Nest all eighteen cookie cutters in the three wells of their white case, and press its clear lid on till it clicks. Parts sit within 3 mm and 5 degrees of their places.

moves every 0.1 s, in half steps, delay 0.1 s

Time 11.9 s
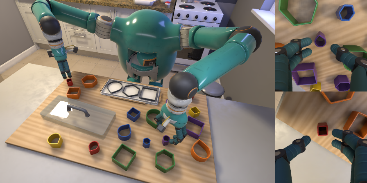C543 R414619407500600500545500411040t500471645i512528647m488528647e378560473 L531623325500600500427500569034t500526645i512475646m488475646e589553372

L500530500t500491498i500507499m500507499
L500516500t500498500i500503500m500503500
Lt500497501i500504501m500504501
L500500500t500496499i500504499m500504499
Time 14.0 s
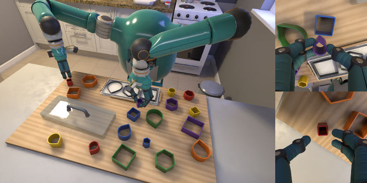C543 R414619407500600500545500411040t500471645i512528647m488528647e378560473 L503616363500600499417501556018t500517645i512482646m488483646e574540375

L419502611502488500500t500493498i500507498
L421500607500488500500t500493498i500506498m500504499
L426502601500488500500t500492497i500507498m500505498
L434504589500488502500
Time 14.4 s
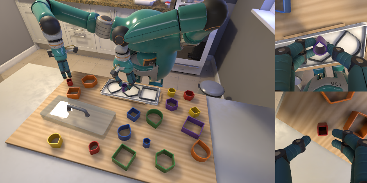C543 R414619407500600500545500411040t500471645i512528647m488528647e378560473 L485616387501600499412501548018t500518645i512482646m488483646e555535380

L453510564500490502500
L470514539e461498518
L485510517502498500500e482498509
hold
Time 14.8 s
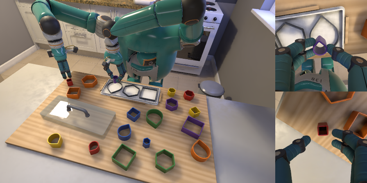C543 R414619407500600500545500411040t500471645i512528647m488528647e378560473 L474618402500600499409501542018t500518645i512482646m488483646e542533385

Lm500505499
hold
hold
L498500500498498502500
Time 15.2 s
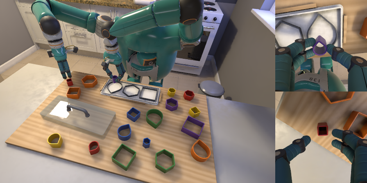C543 R414619407500600500545500411040t500471645i512528647m488528647e378560473 L474619403500600500409500541018t500518645i512482646m488483646e541533386

L496500500498494502500
R502504498 L496504500498492502500
R504512496500500502500 L496510500498492502500t500493498i500507498
R504522494500498502500t500504499i500497499m500497499 L498516500m500504499
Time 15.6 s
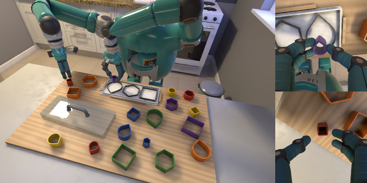C543 R414619407500600500545500411040t500471645i512528647m488528647e378560473 L473619403499600499407500538018t500518645i512482646m488483646e541533386

R502532496t500503500i500497500m500497500 L500524500t500494498i500506498
R500538498t500508498i500494499m500494499 L500532500
R500540500t500502501i500498501m500498501 L500534500
R500532500t500504499i500497499m500497499 L500528500t500495498i500505498m500503499
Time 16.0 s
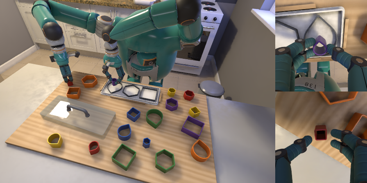C543 R415625406500600500546500411033t500475645i512525646m488525646e377561471 L473624403499600498407500536018t500518645i512482646m488483646e539534386

R500522500t500513496i500490497m500490497 L500522500t500496499i500504499m500502499
R500512500t500503500i500496500m500496500 L500512500t500499500i500501500m500501500
Rt500497501i500502501m500502501 L500504500t500501500i500499500m500499500
Rt500510497i500493499m500494499 Lt500502500i500498500m500498500
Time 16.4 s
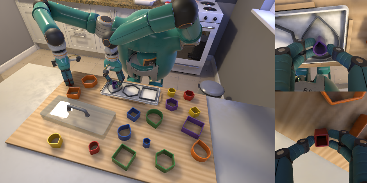C543 R415630406500600500546500411023t500480644i512521645m488520645e377562470 L473629403499600498407500536019t500518645i512481646m488482646e537537385

Rt500524490i500483494m500483494 Lt500503500i500497500m500496500
Rt500528486i500477491m500477491 Lt500504500i500496500m500495500
Rt500524488i500480492m500480492 Lt500505500m500495500
Rt500521490i500480493m500481493
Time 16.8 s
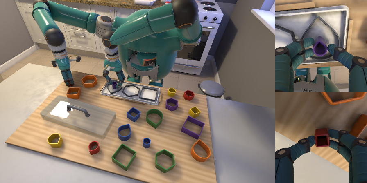C543 R415630406500600500546500411020t500483644i512520646m488520646e377562470 L473629403499600498407499536026t500522645i512478647m488479646e537537385

Rt500515495i500485496m500487496
Rt500510497i500489497m500490498 Lt500501500i500499500
Rt500510497i500490497m500491498
Rt500509497i500492497m500493498
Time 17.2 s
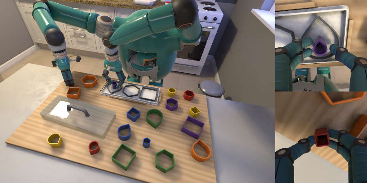C543 R415630406500600500546500411020t500482644i512520646m488519646e377562470 L473629403499600498407499536032t500525645i512476647m488476646e537537385

R500500500t500508497i500493498m500494498 L500496500
R500488500t500506498i500495499m500496499 L500484500
R506472498t500505499 L502470500
R524454495500504500500t500504499i500496499m500497499 L510456496500496500500
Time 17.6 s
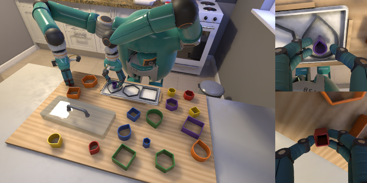C543 R415629406500600500546500411021t500481645i512520646m488519646e377561471 L473628403499600498407499536033t500525645i512476647m488475646e538536385

R548442492500510500500 L527448489500492498500t500505500i500496500m500496500
R579450487500516500500t500504499i500497499m500498499e509486438 L555458474500486498500t500509500i500491500m500492500
R605466481500520500500t500503499i500498499m500499499 L584478462500480500500i500492500m500492500e591494474
R623482477500524500500 L608492453500476500500
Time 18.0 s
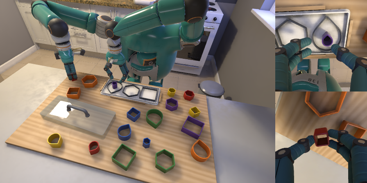C543 R425619405500600500540500408022t500481645i512520646m488520646e378560463 L479618400499600498405500531041t500530645i512472647m488472646e547531385

R631494476500526498500 L620498447502472500500
R631500478500526498500t500505498i500495499m500496499 L625500445502470498500
R629500478500526498500t500508497i500493498m500494499 L625500445500470498500e630506506
R631500478500526498500t500509497i500492498m500493499 L623500445500470498500e627510518
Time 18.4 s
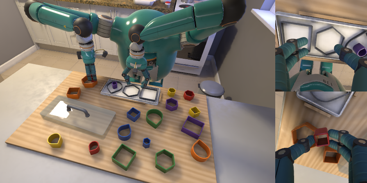C543 R452617400499600500522500403022t500481645i512521646m488520646e387556436 L504617389499600499401499511050t500534645i512467647m488467646e574532380

R631500480500526498500t500509497m500493498 L622500447502470498500e627520526
R631500480500526498500t500507497i500493498m500494498 L625502445502470498500e627530534
R631500480498526498500t500505499i500495499m500496499e614480419 L623500445500470500500e625550535
R631500480498526498500e621480431 L623500445500472500500
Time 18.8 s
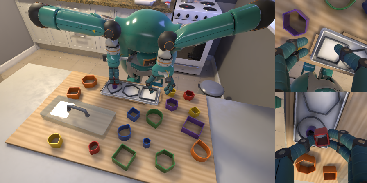C543 R480617396499600501503501400021t500481645i512520646m488519646e408552412 L531617377500600499401499488050t500534645i512467647m488467646e602537386

R629500480500524498500t500506498e623486443 L623500445500472498500
R617504483500522498500t500506498 L612504449500472498500
R601506486500520498500t500504498i500497499m500498499 L598508456500476498500
R573510489500514498500t500503499 L572514467500482498500
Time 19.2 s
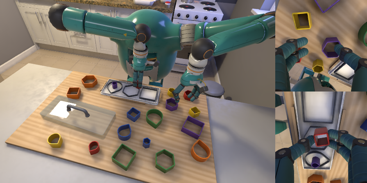C543 R508617392499600500485500401021t500481645i512520646m488519646e434549399 L558617365499600500406499467050t500534645i512467647m488467646e625548397

R544512492498510498500t500502499i500498499m500499499 L545516480500490498500
R518510495t500504499i500497499m500498500 L518510491500496498500
Ri500496499m500497500
Rt500506498i500495498m500496499
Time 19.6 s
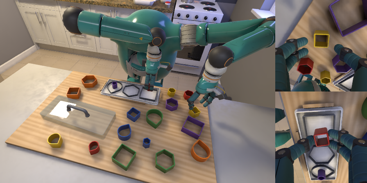C543 R519619390499600500477500403022t500481645i512520646m488520646e445550396 L569620361500600500409500458050t500534645i512467647m488467646e631552401

Ri500495499 L500500500
R500500502t500505499
R500500504500504500500t500504499i500496499m500497499
R498498504500508500500
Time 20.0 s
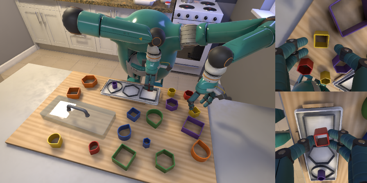C543 R519619390500600500477500403021t500481645i512520646m488520646e444550396 L569620360500600500409500458050t500534645i512467647m488467646e631552401

R496498504500510502500t500504499i500497499m500498500
R496500506500512502500t500503499
R498504506500512502500
R498510504500510500500m500498499
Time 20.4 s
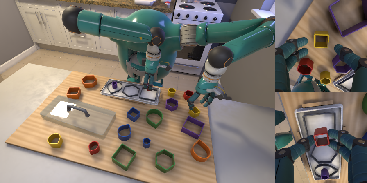C543 R518619391499600500470499405022t500481645i512520646m488520647e444550397 L569620360500600500409500458050t500534645i512467647m488467646e631552401

R498518504500506500500i500498499
R500524502 L500502500t500499500i500501500
R502530500e504508496 L500510500t500496500i500503500m500503500
R500534500 L500522500t500497500
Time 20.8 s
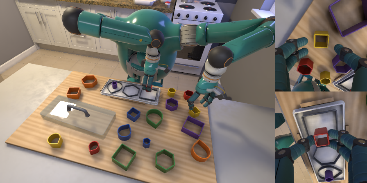C543 R518623392499600500465499406022t500481645i512521646m488520646e445551396 L569620360500600500409500458050t500534645i512467647m488467646e631552401

R500530500t500504499i500496500 L500532502t500493499i500506499m500506499
R500522500t500503499i500497500 L498536500t500497500i500503500m500503500
R500512500t500501500i500499500m500499500 L500534500t500494499i500505499m500504499
Rt500499500i500501499m500501500 L500526500t500486496i500511498m500511498
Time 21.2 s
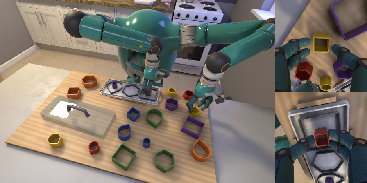C543 R518629392499600500465499406022t500481645i512520647m488520646e445553395 L569626360500600500409500458040t500528645i512472646m488471646e630554400

Rt500498500i500503499m500502500 L500514500t500498501i500504501m500504501
Rt500496500i500504500m500504500 Lt500496500i500504500m500503500
Rt500495500i500505500m500505500 L500504500t500485495i500513496m500512497
R500498500t500495500i500503500 Lt500476490i500518493m500518494
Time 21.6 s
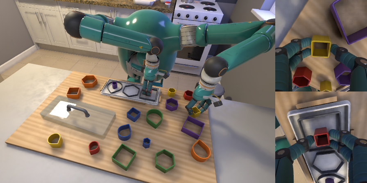C543 R518629392499600500465499406027t500478645i512523646m488522646e445553395 L569630360500600500409500458033t500525645i512475647m488474646e630554399

R500486500t500496500 Lt500482493i500514495m500513496
R500470498 L500500500t500483494i500514496
R498454490498502500500 L500488502t500485495i500512497m500511497
R497444478498504498500t500498500i500502500m500502500 L496474504500498500500t500486496i500511497
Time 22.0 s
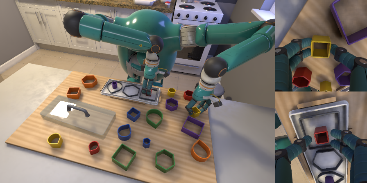C543 R518626392499600500465499406035t500473645i512526646m488526646e445552396 L569630360500600500409500458030t500523644i512476646m488476646e630554399

R496456450500508496500 L482456509500490500500t500487497m500510498e496480504
R494474420498512494500 L463446520500480500500t500488497i500510498m500509498
R489490391498516492500e496516494 L436450535500468500500t500489497i500509498m500508498
R486498373496520490500e502522490 L416464548500456500500t500491497i500508498m500507498
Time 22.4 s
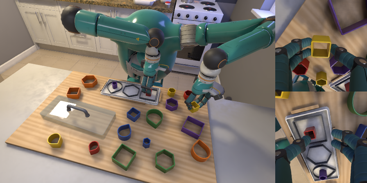C543 R517617381502600498460499408039t500471645i512527646m488527646e443550397 L565621363500600500412500452031t500524645i512476646m488475646e629551399

R488502367494522490500e513530487 L401480558500450500500t500493498i500506499m500506499
R488504367494522490500e525530485 L395494561500446498500t500494498i500505499m500505499
R488506367494522492500 L393500563500442498500t500495498m500504499e406460450
R488502369492520492500 L393500561500442500500t500495499i500505499
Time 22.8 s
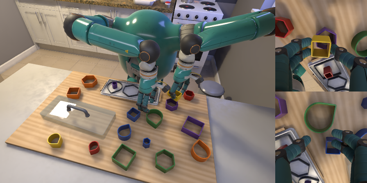C543 R515617353508600496446501416039t500471645i512528646m488528646e446556394 L544616375501600500435500424032t500524645i512475647m488475646e615541391

R489510383492518492500 L403506558502448502500m500504499
R492510402492516494500 L416506548500456502500t500493498
R497518436494512496500 L440510535500468502500t500493498
R500520464494506498500 L463512522500480502500t500494498
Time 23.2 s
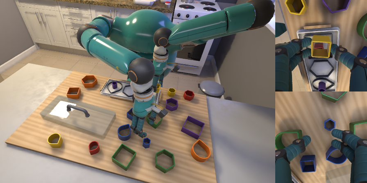C543 R513618327513599490435501424039t500471645i512528646m488528646e458564391 L523617387501600500468500405032t500524645i512475647m488475646e593534383

R501514484 L484508509
R500506494
L500500498
hold
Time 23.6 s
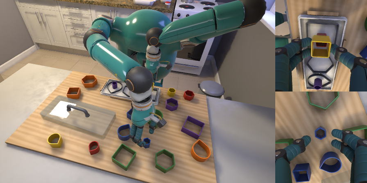C543 R513620323514598487433500426039t500471645i512528646m488528646e461567391 L518619390500600500476500403032t500524645i512475647m488475646e587533382

hold
L500500500
R502504500t500502500i500499500m500499500 L500502500500498500500
R504514498500502500500t500507498i500496499m500495499 L498506498502498502500
R504526498t500503499i500498500m500497500 L498512498502498502500
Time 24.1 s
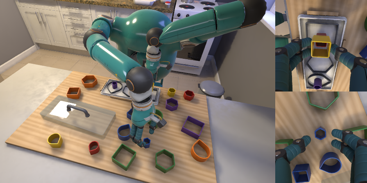C543 R513621322514598487433500426039t500471645i512528646m488528646e461567391 L518619390500600500477500403032t500524645i512475647m488475646e587533382

R504534498t500511497i500491498m500491498 L498518498
R502534500t500502501i500497501m500497501 L500526500
R500528500t500498501i500501501m500500501 L500534500e486504493
R500518500t500501500i500499500m500498500 L500532500e486504493
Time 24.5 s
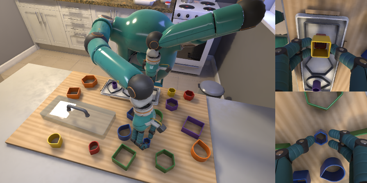C543 R514627322514598487433500426024t500480644i512521645m488521646e461571390 L518623389499600500478500403032t500524645i512475647m488475646e586535381

Rt500505499i500496499m500495499 L500524500
R500504500t500506499i500495499 L500514500t500497499i500503499m500502499
R500502500t500498501i500500501m500500501 L500508500t500499500i500501500m500501500
Rt500511496i500493498m500491497 Lt500501500i500498500m500498500
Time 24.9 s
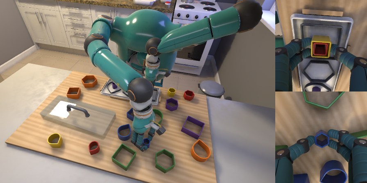C543 R514630322514598487433500426022t500481644i512520645m488519646e461572390 L518628389499600501478500403032t500525645i512475647m488475646e584536379

Rt500522490i500484494m500482493 Lt500503500i500497500m500497500
Ri500484494 Lt500504500i500496500m500496500
Rt500516494i500487496m500485495 Lt500506500i500496500m500496500
Rt500513495i500489497m500487496
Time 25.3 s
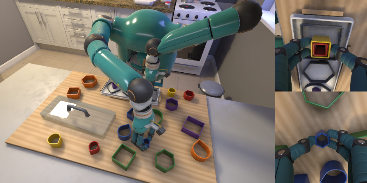C543 R514630322514598487433500426018t500483643i512519645m488518646e461572390 L517629389499600500478500403038t500527645i512472647m488472646e584536379

Rt500513496i500490497m500488496 Li500498500
R500494500t500512496i500491497
R500480502t500511496m500490497
R497462512t500510496i500493498m500491497e486470503 L500492500
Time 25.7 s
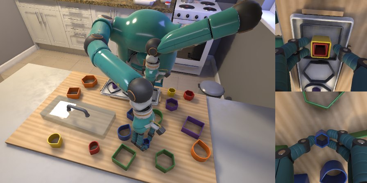C543 R514629322514598487433500426019t500482644i512518646m488518646e461572390 L517629390499600501478500403045t500532645i512470647m488469646e584536379

R493446532t500509496i500494498e460452508 L500478500
R486444555t500508497m500492497 L506466500498498498500
R481458579m500492498 L514458503498496496500
R478476597t500510496i500493498m500491497 L530460505498492492500t500502500i500498500m500498500e527490515
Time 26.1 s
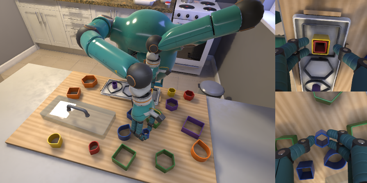C543 R512619329514598487433499426019t500482644i512519646m488518646e453563392 L518624389499600500478500402045t500532645i512469647m488469646e586534381

R475486613500500500500t500512496i500492498m500490497 L560472509499484482500e538506508
R473496623i500491497m500489496 L586488510497476474500e542512506
R471500625e424466537 L600500510497474470500e542506512
R472498625502502500500t500511496i500492498m500490497e434466539 L594504510497474472500
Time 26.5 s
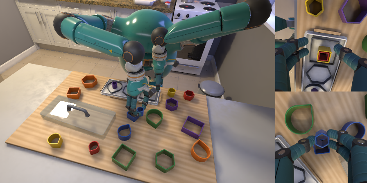C543 R506617353514598486432499426019t500482644i512519646m488518646e433555398 L530618391511599499490500401048t500533645i512468647m488468646e594534383

R470500627t500510496e440472539 L570508509499480478500
R472502625i500493498m500491497e448476538 L542510504501488486500
R473506613502500500500t500509497e458480534 L518508501
R480506595i500494498 L504502500
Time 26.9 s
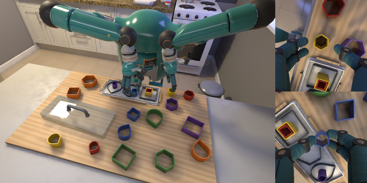C543 R500617380514598487432500427019t500482644i512519646m488518646e420548406 L546620393526596501504500400049t500534645i512468647m488468646e600535385

R485510565m500492498
R492512538t500508497
R497508516t500505498i500497499m500495498
R500504504m500495498
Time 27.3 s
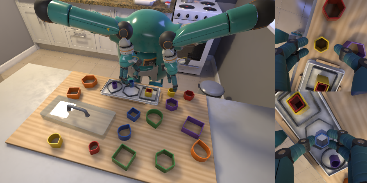C543 R496619396514598487432500427020t500482645i512519646m488519646e415546410 L547620393527596501505500400049t500534645i512468647m488468646e600535385

hold
hold
R500500502500500502500t500507498i500496499m500494498
R500500504502500504500i500495498m500493498
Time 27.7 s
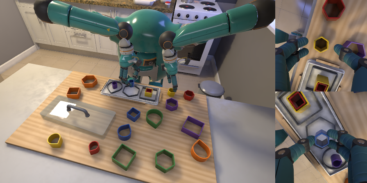C543 R496619396514598487432500427020t500481645i512519646m488519646e415546410 L547620393527596501505500400049t500534645i512468647m488468646e600535385

R502504506502498504500
R502508504502498504500
R500516502i500495499
R500524502
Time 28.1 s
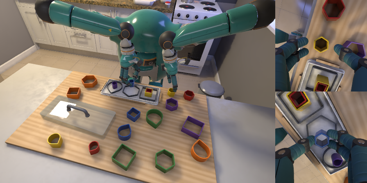C543 R496620397511599489432499426020t500481645i512519646m488519646e416546409 L547620393527596501505500400049t500534645i512468647m488468646e600535385

R500534500
R500538500 L500502500i500501500
R500532500i500496499 L500510500t500499500m500501500
R500522500t500505498i500497499m500495499 L498520500t500500501m500500501
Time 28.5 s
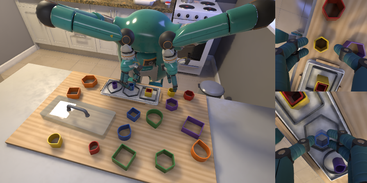C543 R496626397511599489432499426020t500481645i512519646m488519646e417549407 L547620393527596501505500400049t500534645i512468647m488468646e600535385

R500512500t500502500i500499500m500498500 L498532500500502500500t500494499i500505499m500504499
Rt500499500i500501500m500501500 L500540500t500497500i500503500m500503500
Rt500498500i500502500m500502500 L500534500m500502500
R500498500t500497500i500503500m500503500 L500524500t500489498i500508499m500508499
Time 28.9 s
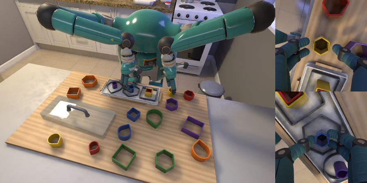C543 R496629397511599489432499426022t500481645i512520646m488519647e418551406 L546627393527596501504500400042t500530645i512471646m488470646e597538382

R500486500t500496500i500504500m500504500 L500514500t500497500i500503500m500503500
R500470498t500496500m500504500e499478512 Lt500497500i500504500m500504500
R500454490500500502500t500496500i500503500 Lt500492498i500507499m500506499
R503448480502500502500t500496500i500504500m500504500 L500498500t500482494i500514496m500514496
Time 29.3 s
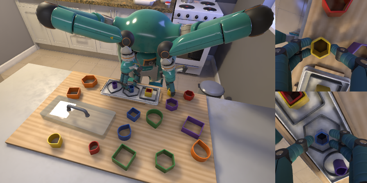C543 R496626397511599489432499426030t500476645i512523646m488523647e417549407 L546630393527596501504500400034t500526645i512474646m488474646e596539381

R504460452504496504500t500488500i500512500m500512500 L498486500t500478491i500517494m500516495
R505476422508494506500t500488500i500512500m500512500 L494470500500502500500t500482493i500515495m500513496
R511490394510494508500 L474452501500512500500t500484495i500514496
R513500378510492508500 L448444504500524500500t500486496i500513497m500511497
